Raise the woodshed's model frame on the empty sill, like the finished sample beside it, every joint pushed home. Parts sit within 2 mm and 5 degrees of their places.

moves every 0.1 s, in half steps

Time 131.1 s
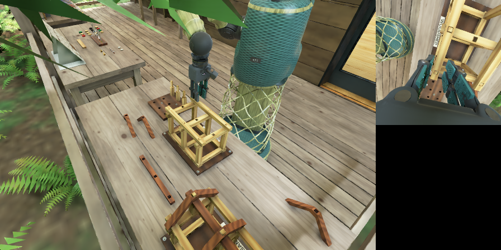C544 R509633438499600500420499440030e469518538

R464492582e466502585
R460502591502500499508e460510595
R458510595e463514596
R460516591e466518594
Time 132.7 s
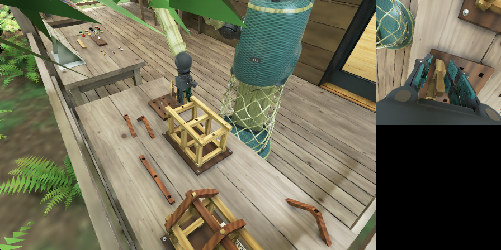C544 R490671481500600500421500439038e449535562

hold
hold
hold
hold
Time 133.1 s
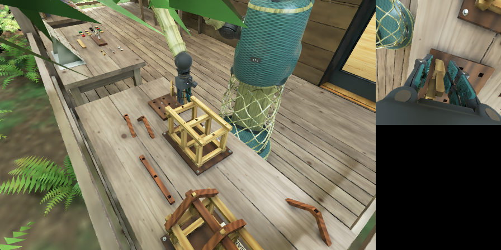C544 R490671481500600500420500439038e449535562

hold
R502498499
hold
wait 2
R500500500500500500472
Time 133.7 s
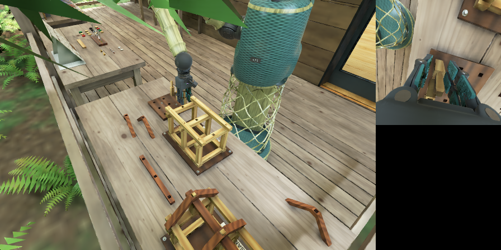C544 R490671481500600500420500439038e449535562

hold
hold
hold
hold
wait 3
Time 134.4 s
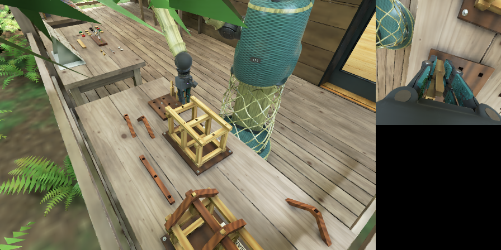C544 R490671481500600500420500439019e449535562

R502482499
R502460499
R502430499e509478541
R502406496e513472551
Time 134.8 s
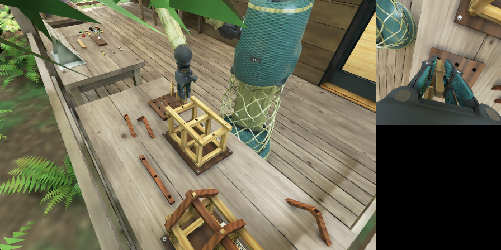C544 R490660480500600500420500439019e450532567

R504394488e518468548
R505392478e521466534
R509394466e524466516
R511398453e526464496
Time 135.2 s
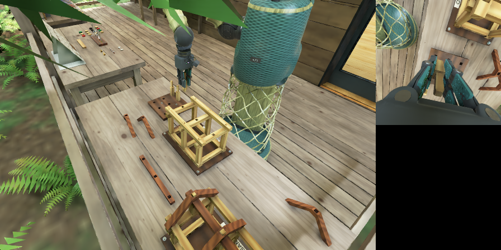C544 R492637475500600500420500439019e454525575

R516410438e529466470
R518422423e529466449
R522442411e530472427
R525458400e532478412
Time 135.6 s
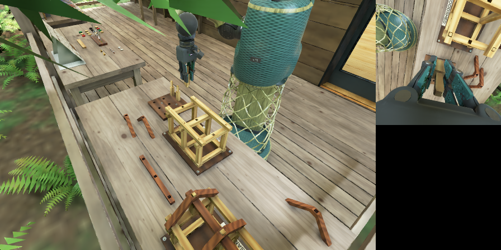C544 R496622458500600501420500439019e461518565

R526478394e533488402
R527490389e533494397
R527498389e531502398
R528500390e532506400
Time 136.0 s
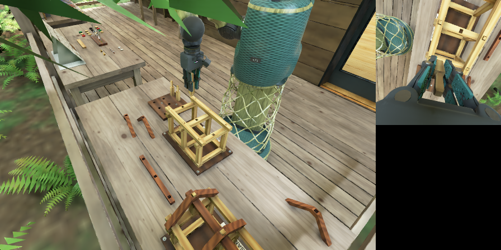C544 R501620434500600501420500439019e468516543

R527502392e534512403
R524506395498502501500e534516406
R521520412
R516534431
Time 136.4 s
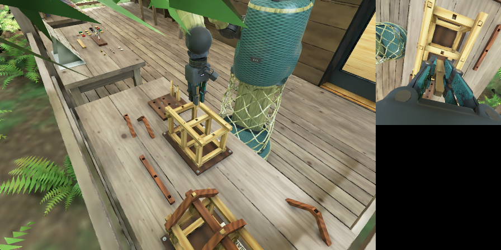C544 R506622413499600501420500440019e476519522

R509536461497500499500
R503530486
R497516499
R498506501
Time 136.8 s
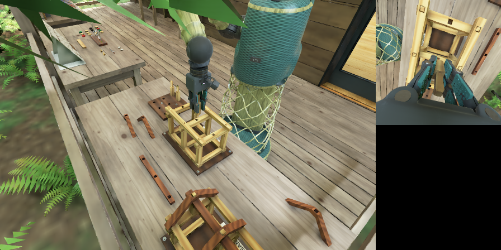C544 R507627410500600500420500440019e477522516

hold
hold
hold
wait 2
R501508502
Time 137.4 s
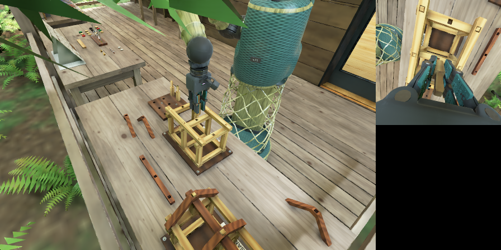C544 R507627410499600500420500440019e477522516

R501514502
R501518502
R500520500
R500522500
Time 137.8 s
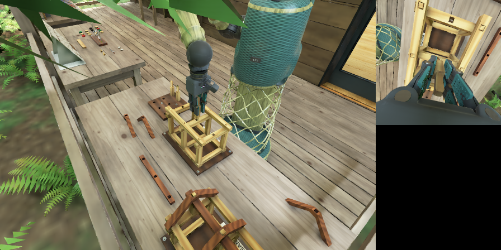C544 R507631410499600500420500440019e477523515

R502524499
R503524501e495514492
R501524502
R500522500
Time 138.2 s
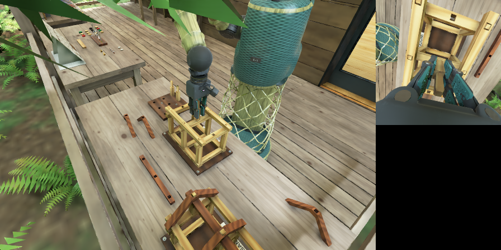C544 R507635410499600500420499440019e476525514

R500518500
hold
hold
R500508500502500499519
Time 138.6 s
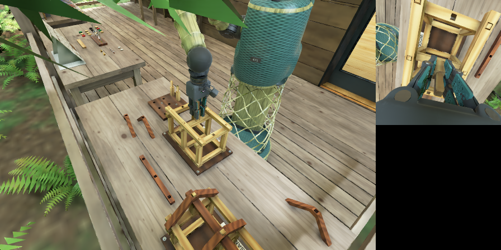C544 R507636410499600500420499440019e476525514

R500502500
hold
hold
hold
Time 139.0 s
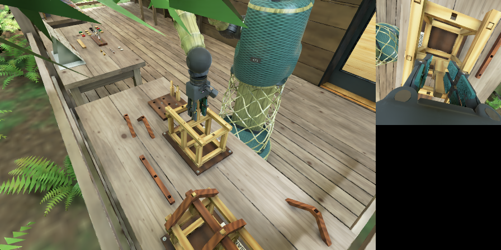C544 R507636410500600500420500440038e476526513

hold
hold
hold
hold
R500484500
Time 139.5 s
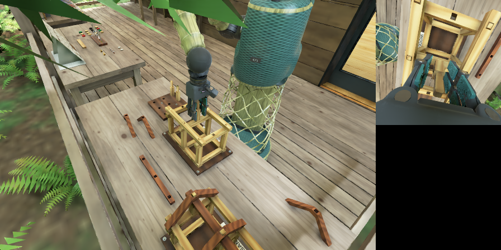C544 R507636410500600500420500440038e476526514

R501466502
R500446504
R495438510e497480530
R481450530e485482544
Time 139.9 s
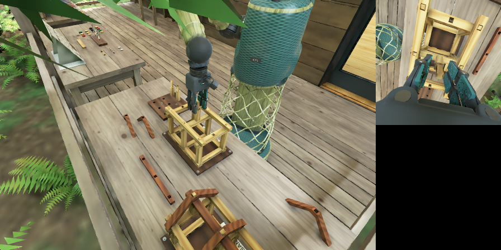C544 R507626411500600500420500440038e476522518

R464472553e474486561
R451494573e464492574
R446508583e456498581
R444514589e456502584
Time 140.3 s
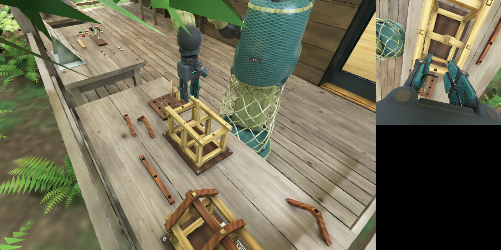C544 R497623426500600500420500440038e469520533

R444516589e458506587
R448518591e461510588
R451516592501500502500e464510590
R455518594e466512594
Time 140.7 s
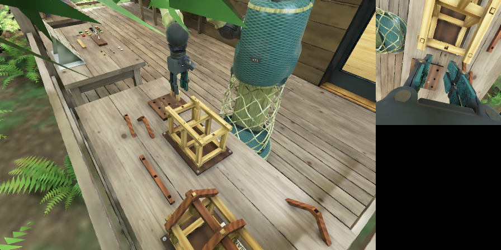C544 R485627445500600500420500440038e460522553

R459518596e468516596
R462516599e471520598
R468516600e476522602
R476516602e478528605
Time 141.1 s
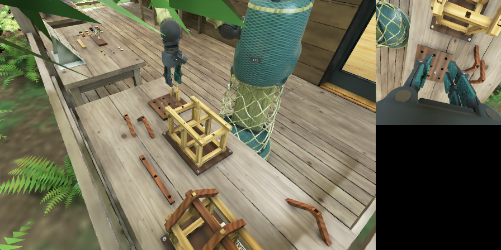C544 R477631467500600500420500440038e454526575

R480516604
R482518603
R483520602e484548611
R485526601e484562611
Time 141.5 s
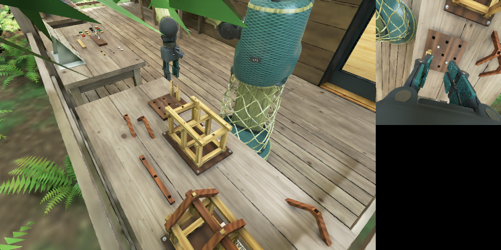C544 R473635489500600499420500440038e449536600

R486538596
R488556576
R491570550e486554542
R497588525e482542504
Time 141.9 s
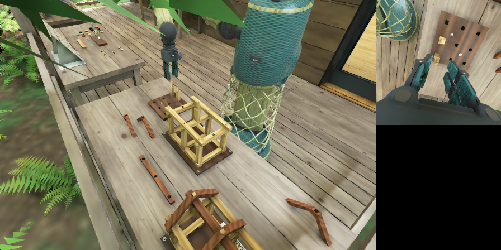C544 R471647505500600499420500440038e446550617

R499598510e480528475
R500594500e480518463
R502580499e482518467
R502556499
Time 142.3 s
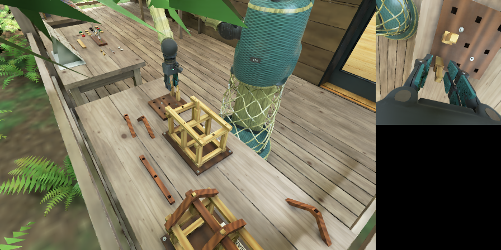C544 R471667507500600501420500440038e442556610

R500532500498500501500
R500512500
hold
hold
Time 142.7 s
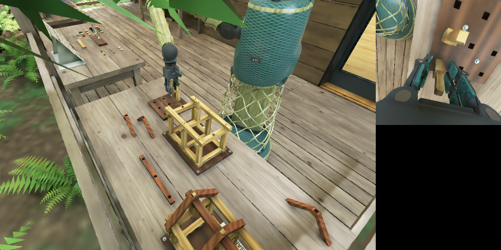C544 R471671507500600500420500440038e441557608

R502500499
R502500499500500500472
hold
hold
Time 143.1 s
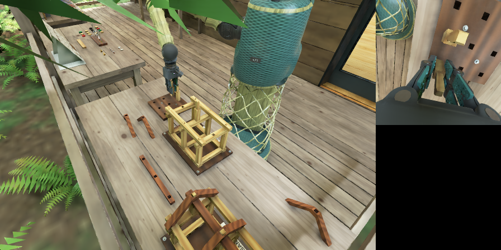C544 R471671507500600500420500440019e441556608

hold
hold
hold
R500482500
R502462499e507494519
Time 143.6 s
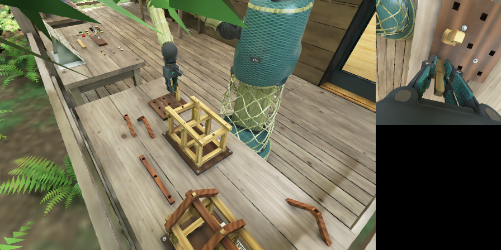C544 R471670507500600500420500440019e442556609

R502434496e513482525
R504410491e519470519
R507398477e521454503
R512400462e521444480
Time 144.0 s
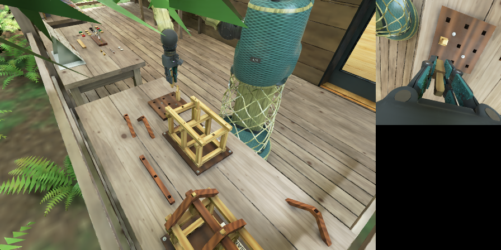C544 R472650503499600500420499440019e445550613

R516408443e519434455
R521420431e518432435
R524434417e519432417
R526446409e520438407
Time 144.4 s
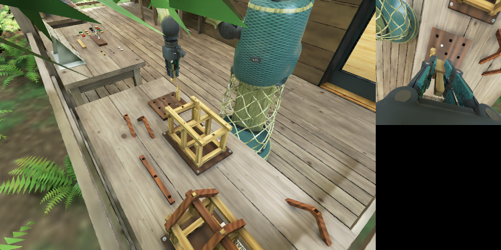C544 R475635490499600500420500440019e450535599

R527456403e523446401
R529464399e523454396
R528474398e524462395
R529478395e524470395
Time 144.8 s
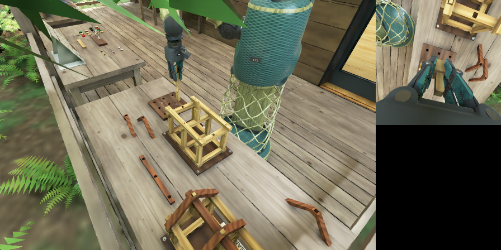C544 R481627469499600501420500440019e455524577

R529480395e525478397
R527480396e528482400
R528482398e529488402
R526488401e527494408
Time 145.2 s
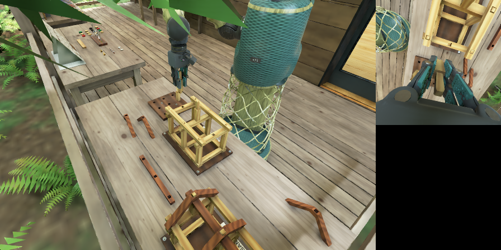C544 R488622444499600501420500440019e461520554

R522504418
R516520438
R508530467
R502528487
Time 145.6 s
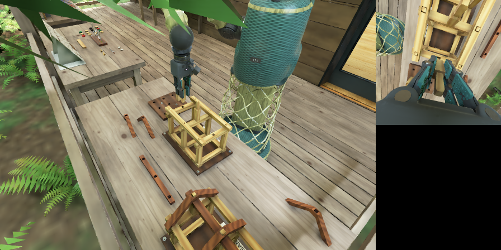C544 R491625433499600501420500440019e465521540

R499516498
hold
hold
hold
R501508502
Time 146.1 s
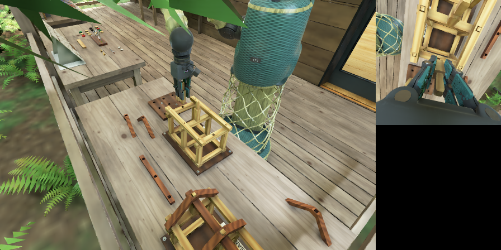C544 R491627432499600500420499440019e465521539

R501514502
R500518500
R500520500
R500524500e493512493
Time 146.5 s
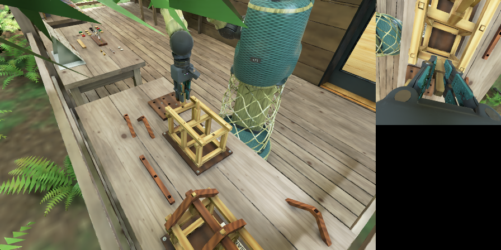C544 R491631432499600500420499440019e465522538

R500524500e492514491
R500524500
R500526500
R500526500
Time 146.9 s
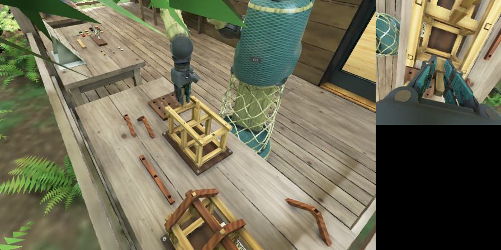C544 R491635432499600500420499440019e464524537

R499520498
hold
hold
R500508500502500499519
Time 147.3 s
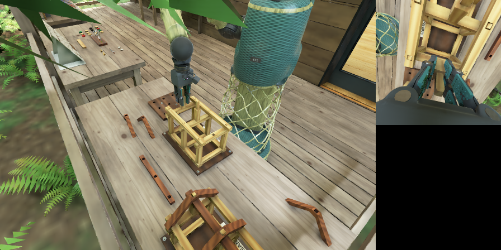C544 R491636432499600500420499440019e464524536

R498502501
R500500500
hold
hold
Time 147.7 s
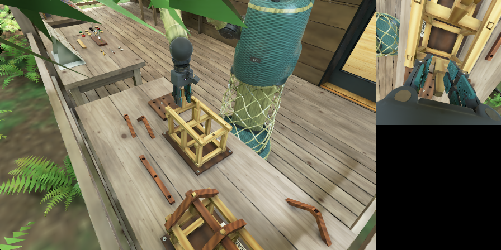C544 R491636432499600500420500440038e464524536

hold
hold
hold
hold
R500484500
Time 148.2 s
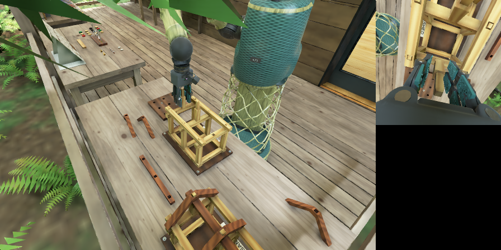C544 R490636432499600500420500440038e464524536

R500464500
R501432502e506482525
R501408502e508476532
R502400503e511472536
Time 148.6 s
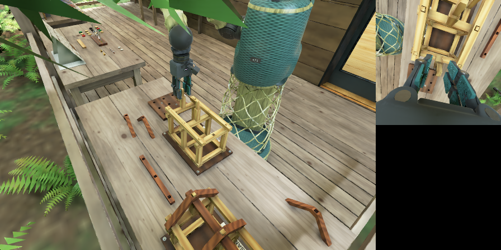C544 R490626432499600500420500440038e465520541

R501408509e511472536
R495432526e503480543
R492460547e493488556
R489494573e481500571
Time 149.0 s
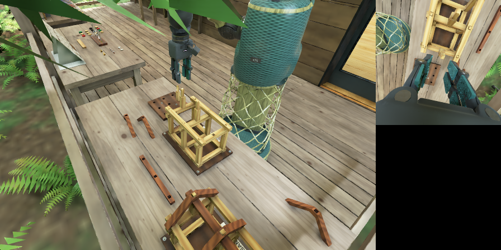C544 R489608438499600500420500440038e466516551

R487522588
R484542592
R486552591
R486558591e468530577
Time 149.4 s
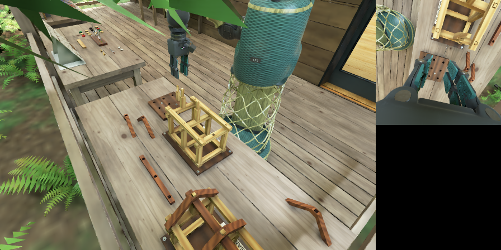C544 R486615458500600500420500440038e460519568

R487560588e467536575
R485560589e471538575
R487560588502502499500e474540575
R487562586e474544572
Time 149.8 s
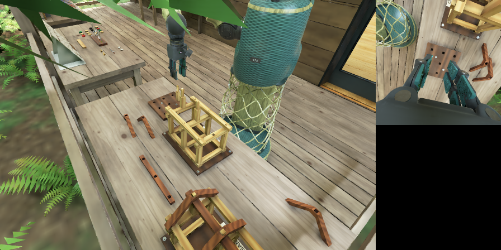C544 R483629477500600500420500440038e453527585

R487570581e475548565
R488580568e476548548
R492588552e478544525
R496598528e479536492
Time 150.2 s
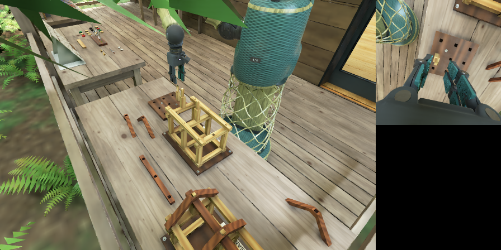C544 R481646492501600500420501441038e448538596

R499602510e480528463
R501596502e481522451
R503584501e483522454
R503558501
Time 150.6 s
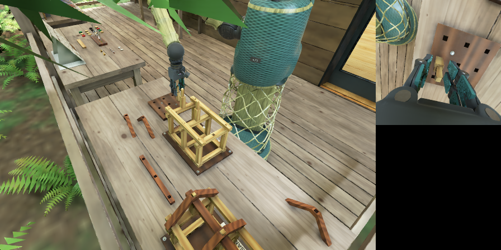C544 R480665494500600501420501441038e443544587

R503534501
R502514499
hold
hold
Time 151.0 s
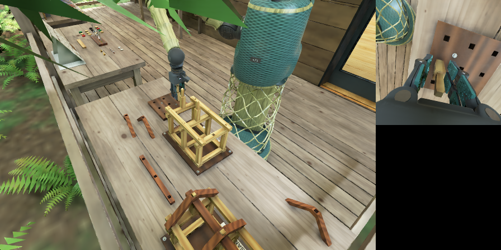C544 R481671494500600501420501441038e443545584

R500498500500500500472
hold
hold
hold
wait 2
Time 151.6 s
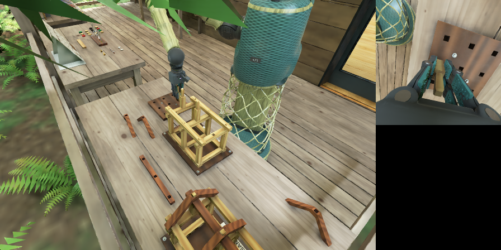C544 R481671494500600501420501441019e443545585

R502484499
R502462499
R503430498e512482538
R506408494e516476542
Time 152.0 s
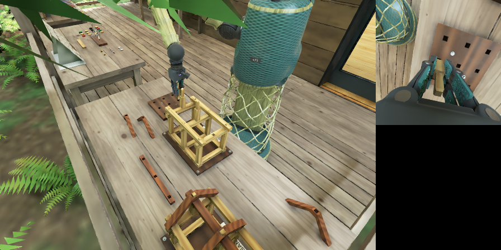C544 R481663494500600500419500441019e444542589

R510396486e522466528
R517396475e525458510
R527400460e527450486
R536410447e529446463
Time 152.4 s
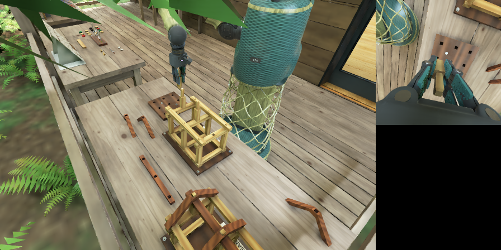C544 R483644490500600500420500441019e449534592

R544426435500500500500e531444441
R550440424e534446425
R554454417e534452411
R557464410e536460402
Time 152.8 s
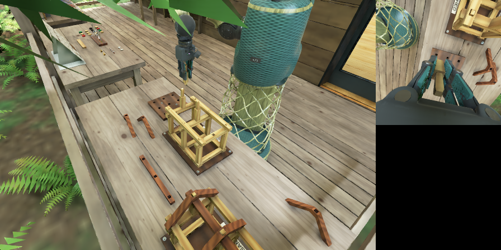C544 R493628475500600501419500441019e457522576

R558472408e537466400
R555474407e538472401
R551474405e538480406
R548474402e539486407
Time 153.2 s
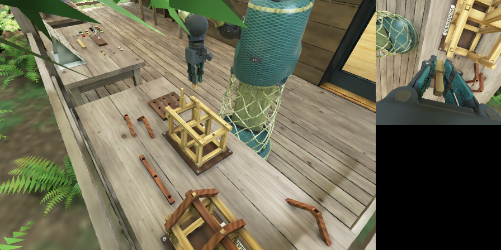C544 R506621453500600501419500441019e466515554

R542476401e538490410
R537474397e538494410
R533474397e539500412
R529474395e542506415
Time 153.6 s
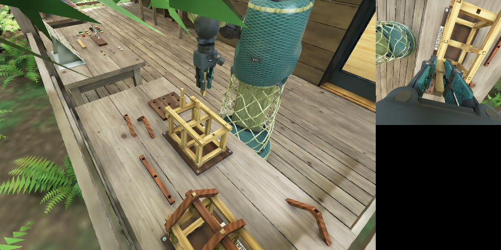C544 R514616434500600501420500441019e474513535

R526476394e540510416
R522478395e540514416
R521484393e542520415
R521496393e542528413
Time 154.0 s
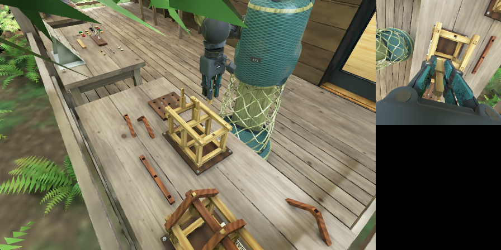C544 R520611408500600501420501441019e483516516

R517518402e537534416
R514542416e531540422
R508562441e519540439
R504570465e509536457
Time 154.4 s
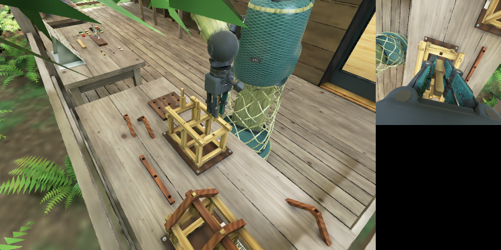C544 R523616391500600501420500441019e490525499

R500558486498500501500e500526477
R499538498
R498518501
hold
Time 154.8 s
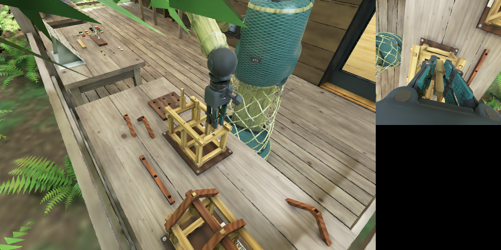C544 R523627388499600500420500440019e490529496

hold
hold
R501506502
R501514502
R500518500
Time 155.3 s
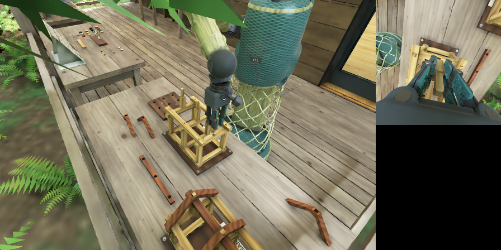C544 R523629388499600500420500440019e490529495

R500518500
R500522500
R500526500
R500526500
